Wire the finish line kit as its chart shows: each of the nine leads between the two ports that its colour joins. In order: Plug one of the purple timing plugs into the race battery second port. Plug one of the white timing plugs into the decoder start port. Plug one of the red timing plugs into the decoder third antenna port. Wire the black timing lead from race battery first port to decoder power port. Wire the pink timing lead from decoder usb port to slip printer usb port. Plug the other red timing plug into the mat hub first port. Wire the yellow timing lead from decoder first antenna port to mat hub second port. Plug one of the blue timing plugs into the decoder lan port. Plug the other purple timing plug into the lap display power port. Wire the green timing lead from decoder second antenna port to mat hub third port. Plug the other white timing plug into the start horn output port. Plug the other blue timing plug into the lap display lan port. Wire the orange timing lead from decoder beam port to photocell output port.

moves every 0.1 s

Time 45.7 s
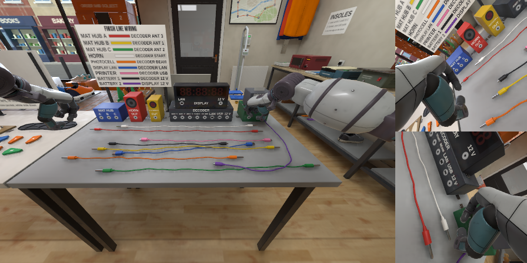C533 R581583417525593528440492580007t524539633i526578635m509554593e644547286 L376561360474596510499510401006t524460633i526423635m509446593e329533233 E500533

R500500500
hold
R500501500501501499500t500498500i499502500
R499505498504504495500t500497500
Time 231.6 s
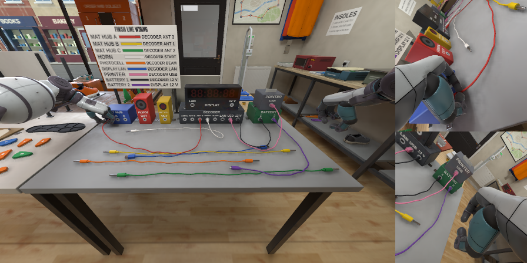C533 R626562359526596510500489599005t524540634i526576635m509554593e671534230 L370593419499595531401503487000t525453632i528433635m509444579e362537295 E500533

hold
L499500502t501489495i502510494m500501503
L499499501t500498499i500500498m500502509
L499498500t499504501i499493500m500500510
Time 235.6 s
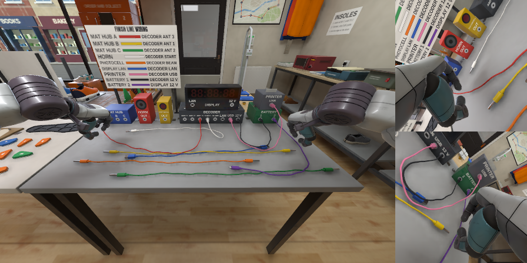C533 R605580361537593508500491600006t524539634i526577635m509554593e666534247 L397576367463591518479511403007t524461633i527423636m509445593e333528246 E500533

R497508501 L510513487499482499500
R498507500 L509514487499483499500
R498505500 L508515488498488499500
R499504500 L507515489498494499500
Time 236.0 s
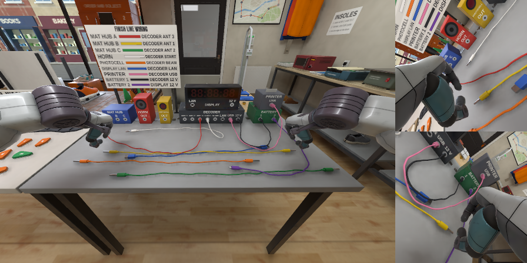C533 R604583361537593508500491600006t524539634i526577635m509554593e666535248 L401582361462592508502510401007t524461633i527423636m509445593e335528252 E500533

R499503500 L504509494499498500500
hold
hold
hold
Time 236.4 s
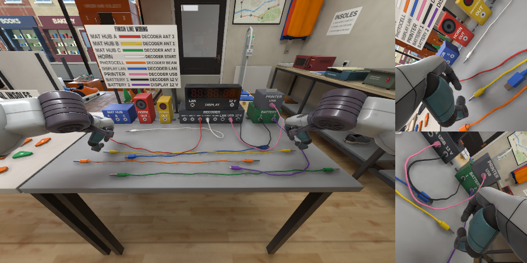C533 R604584361537593508500491600006t524539634i526577635m509554593e666535248 L402584359462592507504509401007t524461633i527423636m509445593e336528253 E500533

R497506500500501493500e496496511 L504506501500500506500
R493511501500501487500e491496523 L509512502500499512500
R491516503500501484500e489498528 L511517503499499515500
R492519503500501483500e488501530 L509519503499499516500
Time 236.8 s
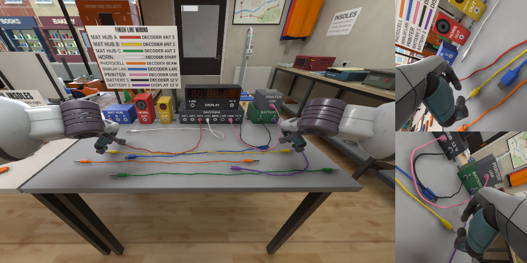C533 R602588361550586507500491600006t524539634i526577635m509554593e663535256 L404589360450587506504509400007t524461633i527423636m509445593e340528262 E500533

R494518501500501483500 L508518502499500516500e518497533
R495518500500501485500e487505526 L506521500498500515500
R496515501501500490500e491507517 L504516501500500510500
R498519499e496507509 L503519499
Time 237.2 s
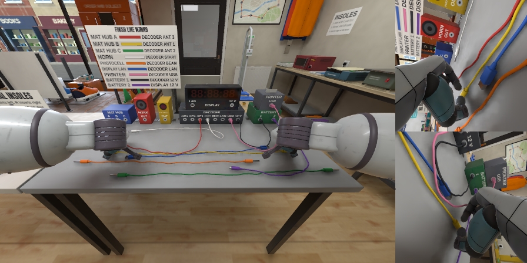C533 R601595362566575507500491600006t524539634i526577635m508554593e658536266 L406596360434575505502509400007t524461633i527423636m509445593e346527274 E500533

R499510500 L501510500500500501500
R499503500
hold
Rt501501500i500498500 Lt501498501i500502500
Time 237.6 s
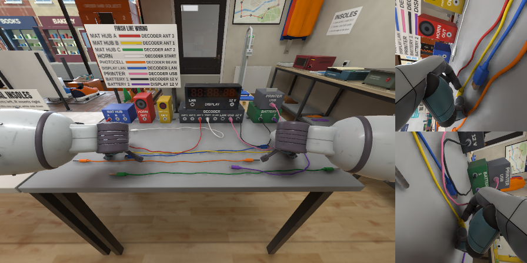C533 R601596361567574507500491600006t523540633i526577635m508554593e658535267 L406597360433574505502509400006t523460633i527422635m509445593e347527275 E500533

Rt501504500i500495500 Lt501495501i500505500
hold
Rt501504500i501495500 Li500505500
Rt501503500i501495500 Lt501497500i501505500
